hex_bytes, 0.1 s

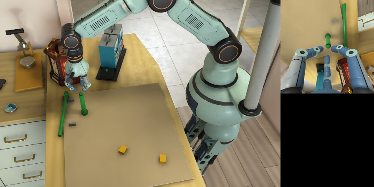R -244 872 919, 0 100 0, -78 0 62, 25, tips 0 -21 147, 18 10 146, -18 10 146. Base. Camera 1046, 0 70 71, 100 -1 0

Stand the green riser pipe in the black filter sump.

809809832800800800D17800800800800800800800800800800800800
